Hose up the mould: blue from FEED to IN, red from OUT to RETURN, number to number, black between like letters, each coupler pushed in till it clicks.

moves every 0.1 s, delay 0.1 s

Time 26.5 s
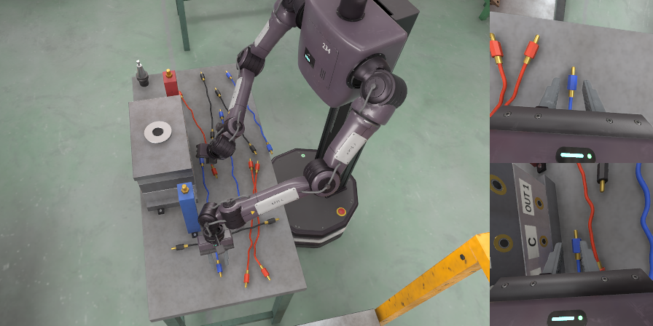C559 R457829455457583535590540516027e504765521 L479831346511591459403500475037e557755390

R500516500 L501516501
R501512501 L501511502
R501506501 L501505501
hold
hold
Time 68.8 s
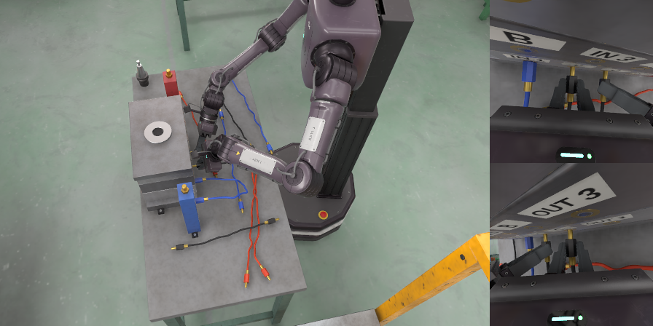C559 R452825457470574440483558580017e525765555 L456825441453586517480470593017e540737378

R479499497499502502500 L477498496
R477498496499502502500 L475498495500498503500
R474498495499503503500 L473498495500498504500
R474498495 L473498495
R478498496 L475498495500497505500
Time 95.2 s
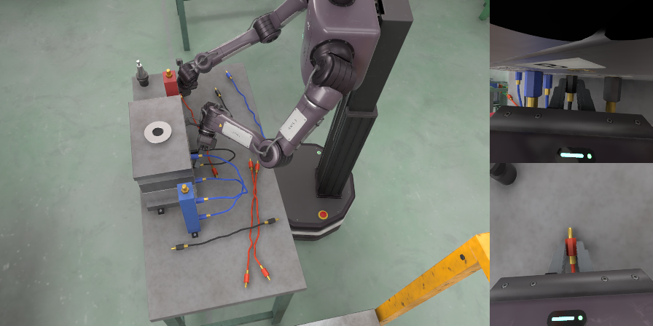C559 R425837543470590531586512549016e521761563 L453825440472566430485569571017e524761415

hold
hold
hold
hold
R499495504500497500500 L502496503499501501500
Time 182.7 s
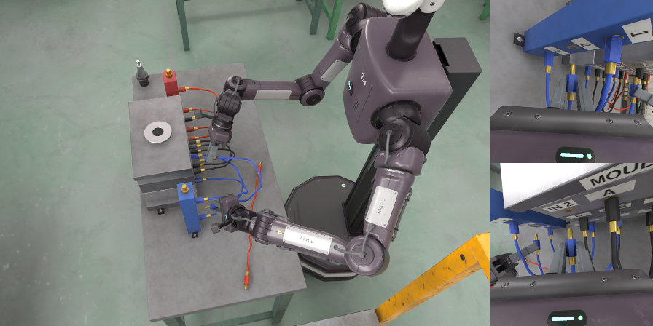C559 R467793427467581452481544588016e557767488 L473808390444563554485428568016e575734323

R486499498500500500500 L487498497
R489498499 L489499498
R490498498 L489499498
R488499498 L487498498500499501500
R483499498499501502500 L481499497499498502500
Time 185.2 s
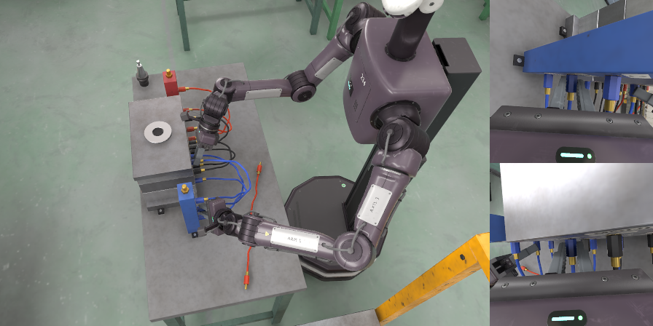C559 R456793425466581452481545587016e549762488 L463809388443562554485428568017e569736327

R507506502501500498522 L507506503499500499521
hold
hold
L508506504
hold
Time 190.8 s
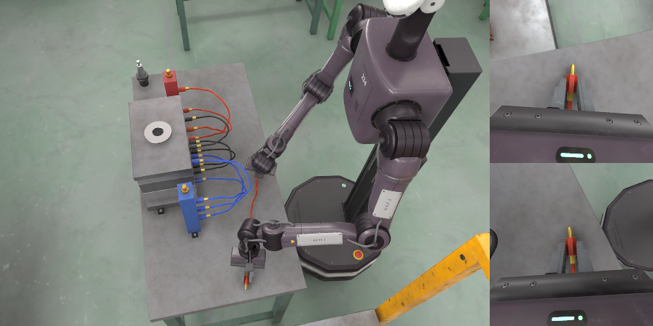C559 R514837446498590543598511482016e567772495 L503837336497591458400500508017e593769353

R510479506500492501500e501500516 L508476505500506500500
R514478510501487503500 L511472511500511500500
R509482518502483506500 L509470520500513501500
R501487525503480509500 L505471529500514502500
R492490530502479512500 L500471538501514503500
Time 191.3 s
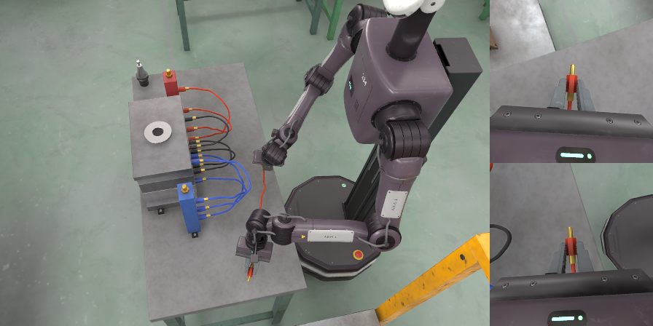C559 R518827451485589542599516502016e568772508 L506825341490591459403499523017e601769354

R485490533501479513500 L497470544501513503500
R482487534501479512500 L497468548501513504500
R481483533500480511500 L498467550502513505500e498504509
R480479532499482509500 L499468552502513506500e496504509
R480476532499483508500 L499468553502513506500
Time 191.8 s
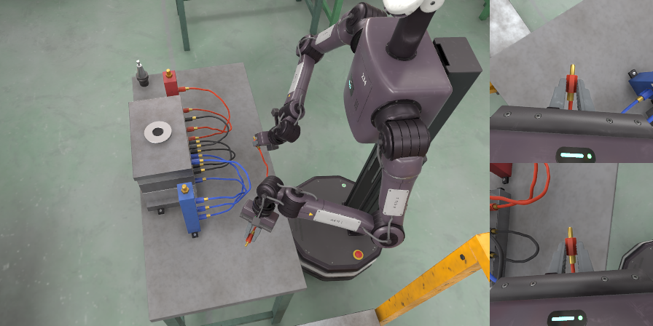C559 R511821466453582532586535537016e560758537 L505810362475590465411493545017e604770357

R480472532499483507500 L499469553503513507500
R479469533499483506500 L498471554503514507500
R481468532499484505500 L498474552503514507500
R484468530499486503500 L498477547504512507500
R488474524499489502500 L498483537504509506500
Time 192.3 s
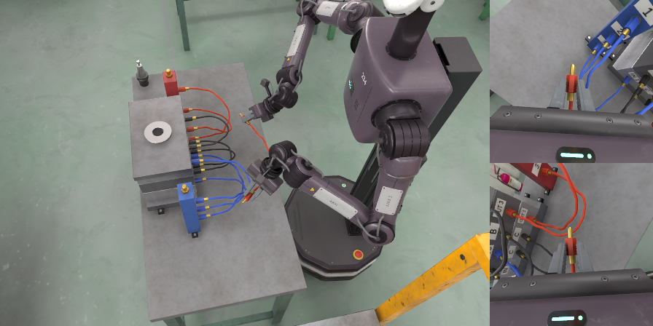C559 R498805486433574509562547563016e562732560 L503792394454586479429479567017e599771359

R493482517499492501500 L499489525503507504500
R496489508500496501500 L500495512
hold
L500500499501500500500
hold
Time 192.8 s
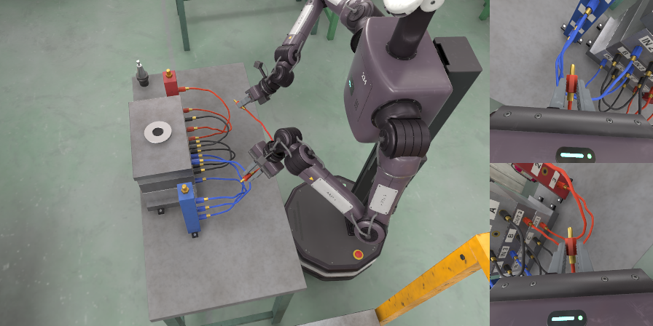C559 R493796494431573500552549570016e569722568 L502786407447584487438472573017e594771359

hold
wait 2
R501500499 L501500498
R501500498 L501500497
hold
L502499499
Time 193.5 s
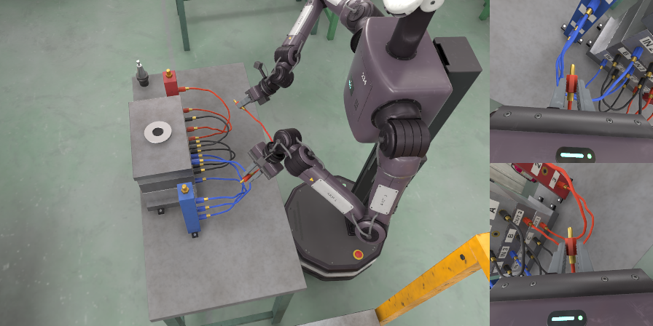C559 R493796494431573500552549570016e569722567 L502787406447584488438471573017e595771359

hold
hold
B502498502
B511493509
B524486519
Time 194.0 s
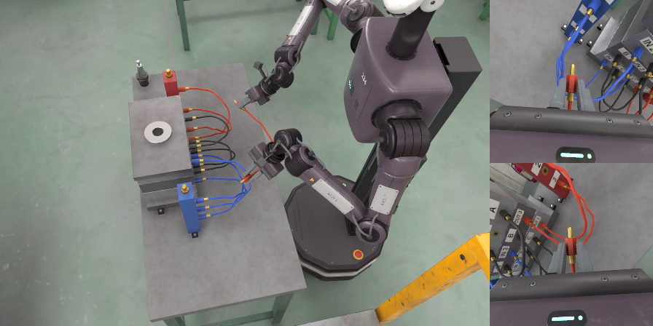C559 R493796493431573500552549570016e569722567 L502786406447584488438471573017e595771360

B536479528
B542475533
B543475533
B539478530
B530483523
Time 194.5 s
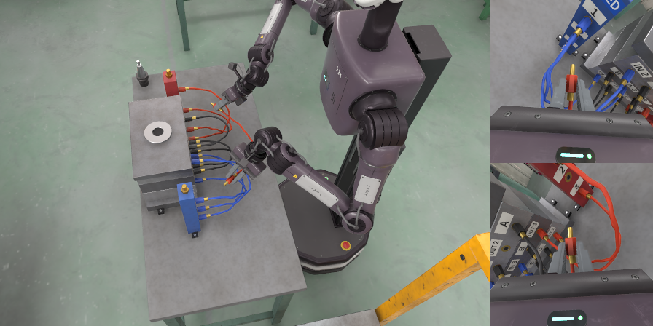C559 R468797491432573493545549575016e536722571 L486787404449584482431472566017e584772368

B517490514
R505497498
hold
hold
hold
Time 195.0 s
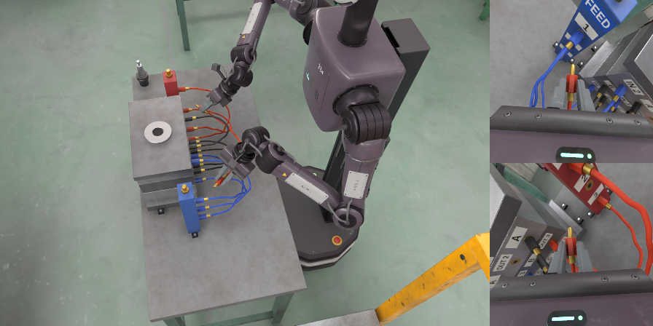C559 R458796488432573490541549577016e522722572 L480786403449584480428471563017e580771370

hold
hold
hold
hold
hold
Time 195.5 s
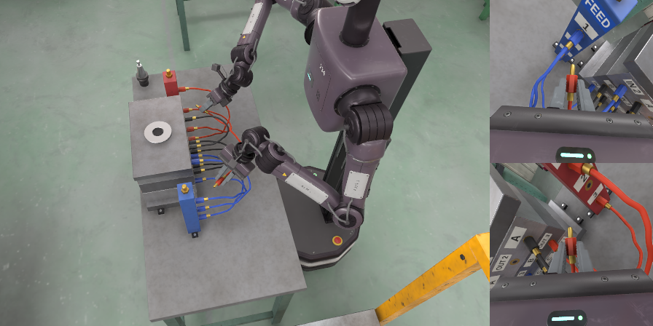C559 R458797488432573490541549577016e522722572 L479787403449584480428472563017e579771371

hold
R493492507499495501500 L497497513501504502500
R485483515497489502500 L492494528502508504500
R479475524495485502500 L488491541503511506500
R477470531494482502500 L485491551504514507500
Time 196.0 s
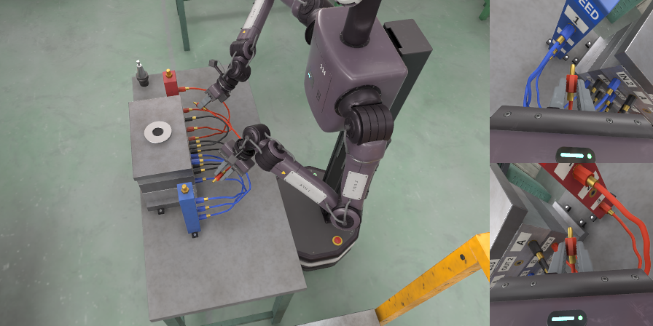C559 R455793491432572483534551579016e525717575 L478785408446583484432469567017e576771370

R479475537494480500500 L482492556505517507500
R483485540493479499500 L481494558507519506500
R491502541492479498500 L484498557507520503500
R500518539491480496500 L487502554506520500500e487509538
R508532531491480495500 L491508548503519497500e489508545
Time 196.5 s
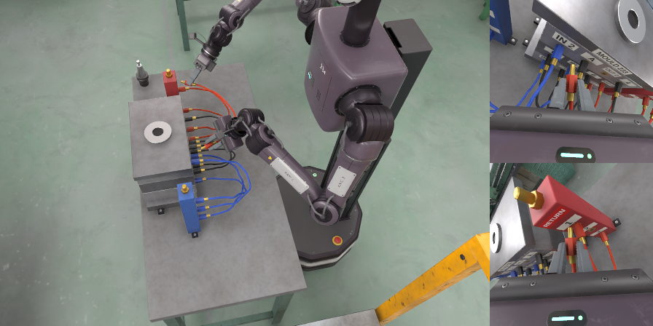C559 R444785511445568451504561579016e538701582 L467782439437577510460456580017e563771376

R513539521492481496500 L496513540500517494500
R513537506494485496500 L499515529499514494500
R510529493496489497500 L499513518498509495500
R506520481498494498500 L497511507498505497500
R502512474 L495508500
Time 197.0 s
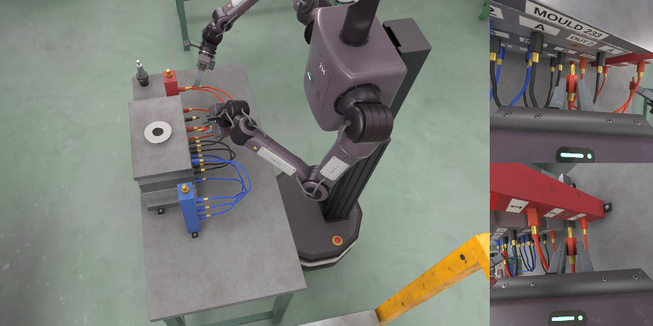C559 R448802521468564430488571570016e531711579 L464789458448581527479458588017e558774396

R500507476500499500500 L496505498
R500505482 L497503498
R500502491
R501500497
L501499499
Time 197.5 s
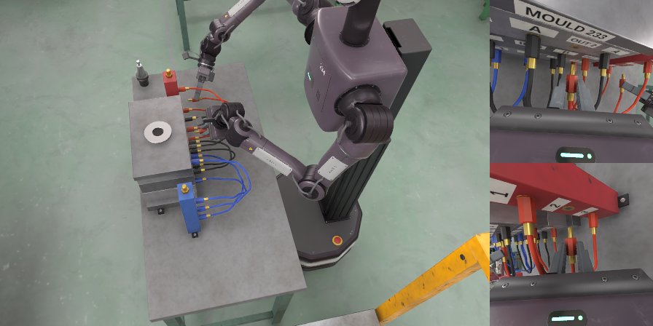C559 R448809511472563428486572568016e527716577 L461793459451583527481459589017e556773395

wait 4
R501498499
hold
hold
hold
R496498499 L496499499
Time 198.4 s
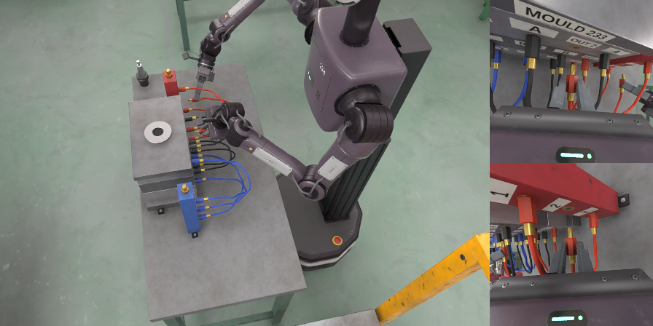C559 R448808511472563428486572568016e527716577 L461793459451583527481459589017e556773395

R490497499500499500500 L490499499
R486498498 L486499499
R486498498 L486500498
R488498498 L489499497
R490498497 L490498497
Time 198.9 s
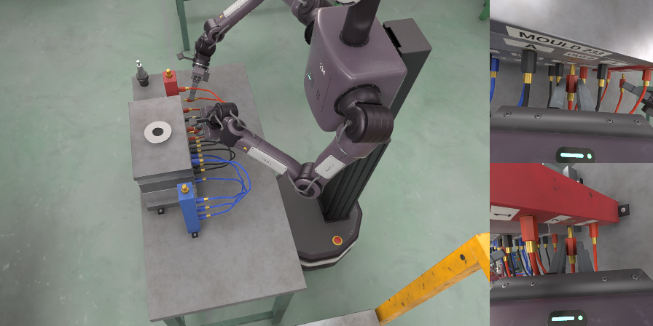C559 R442808510473563427485572568016e524718575 L455793458451583527481459589017e552772396

R490499497 L489499497
R486499496e488504492 L486500497500500501500
R481499495500501501500 L482500496500499502500
R476499494500502502500 L478500496
R474499494500503503500 L475500495501498503500
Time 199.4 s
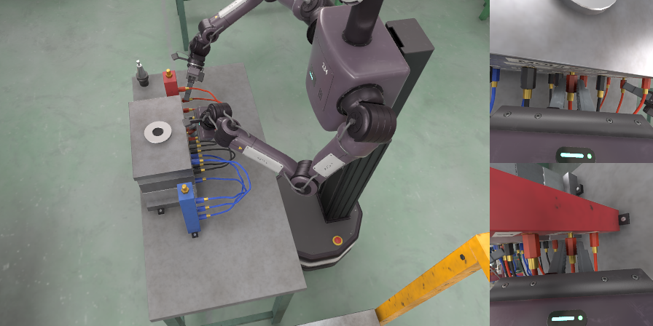C559 R438808509474563427486572568016e519720571 L451792457450583527481460590017e548770397

R471499494 L473500495501498504500
R473499495 L471500495
R475499495 L470500495
R473499494499503505500 L473500495
R492505499500500499500 L492505498500500499500 B500500500
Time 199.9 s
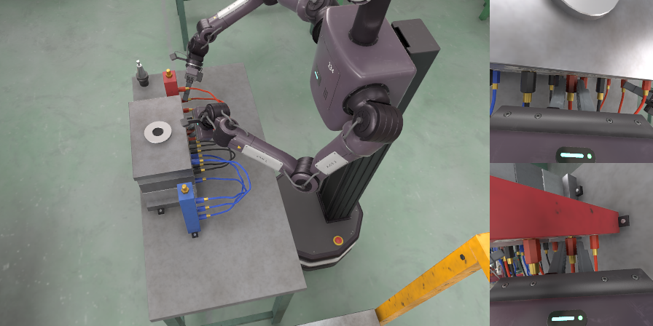C559 R437808509474564428486572568016e517722569 L450792457451583527481460590017e545768398

R494505499
hold
hold
hold
R500505499502502500500 L498506500501499501500
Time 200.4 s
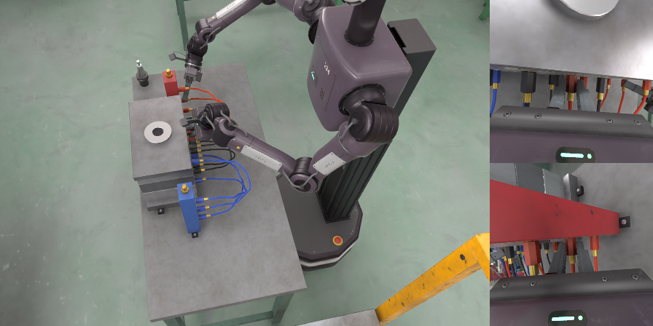C559 R437808509475563427486572568016e517722570 L450792457452584527481461590017e546769399

R507505500502503501500 L504506502502498502500
R508505500 L506506502
hold
hold
R508505500501500498522 L506506501500500498522
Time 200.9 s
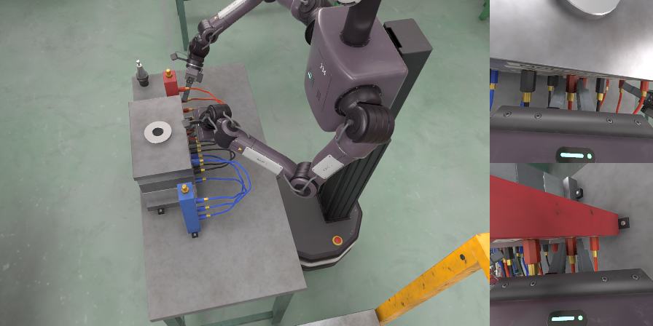C559 R437808509472563428486572568016e520720572 L450792457449582527481458589017e549770396

hold
hold
hold
hold
L501500499500500500500
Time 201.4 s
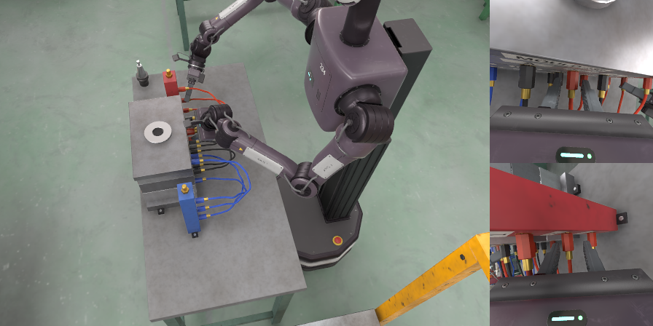C559 R439809510472564428487571569038e522720573 L451794458450582527481459589038e550770396

R501499500 L501499498
R504495506500502502500 L505493496499499503500
R507489514499505505500 L511486496499497506500
R511484524499506506500 L517479497499497507500
R514481531499505505500 L521475498499497507500
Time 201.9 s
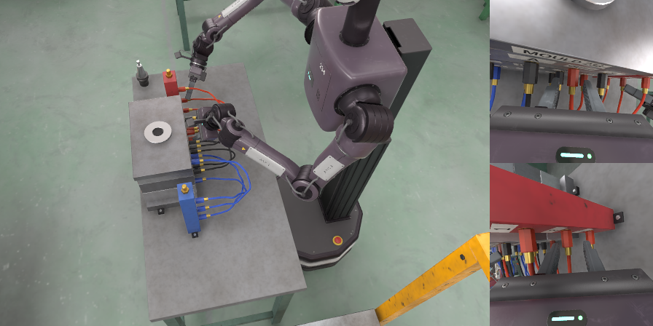C559 R440807513468563429487571569038e525718575 L453791457446580525480459589039e551771392

R518479533499504504500 L524475501499497506500
R522478529499504504500 L527476503499498505500
R529477520499505505500 L531474505499498506500
R534476512499506505500 L535474506498497507500
R532478507499505505500 L532479505498497507500
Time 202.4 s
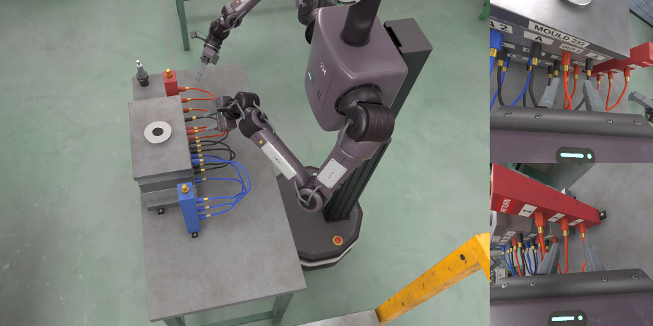C559 R451796529456558432487571569038e539701582 L467777458436574521481459589039e554770382

R524484504499504504500 L524485504499497505500
R513491501499502502500 L513492502
L504498501500500501500
R501500500500500501500
hold
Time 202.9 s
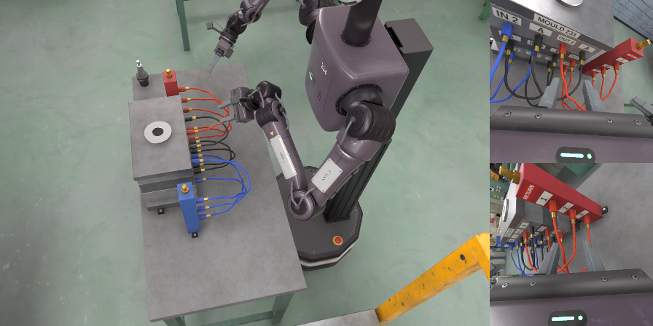C559 R461789531449555434487571569038e546690582 L478771461429569516481459589039e546763372

R502499499500500500500
hold
R501499499 L501499499
hold
hold
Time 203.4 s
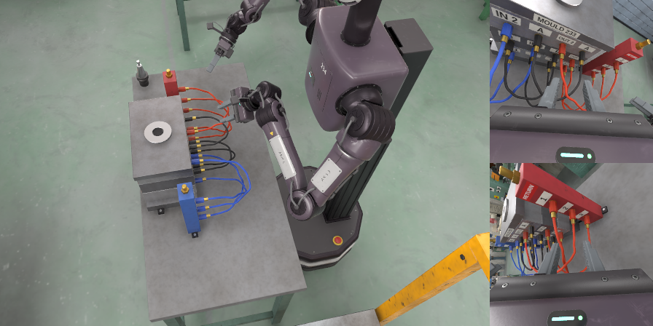C559 R461789531448555434487571569038e546690582 L478771460429569517481459589039e546763372

hold
hold
hold
hold
hold
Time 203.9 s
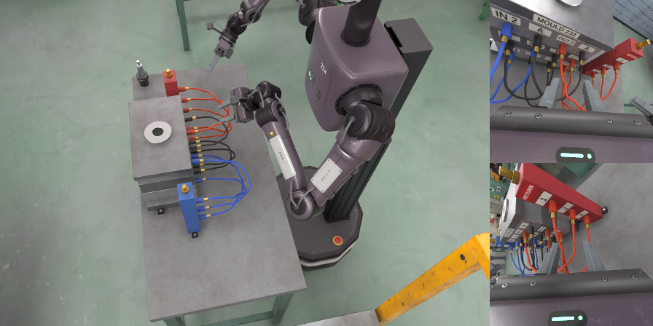C559 R461789531448555434487571569038e546690582 L477771460429569517481459589039e546763372

hold
hold
hold
hold
hold
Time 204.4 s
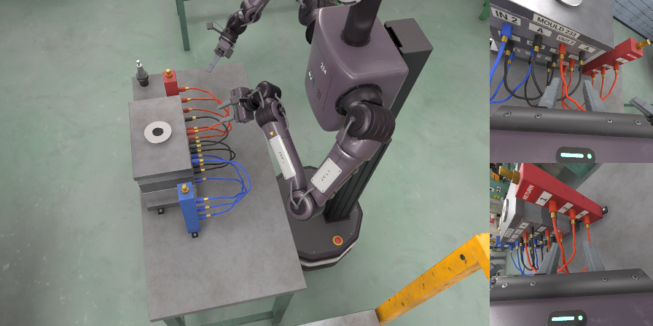C559 R461789531448555434487571569038e546690582 L477771460429569517481459589039e546763372

done
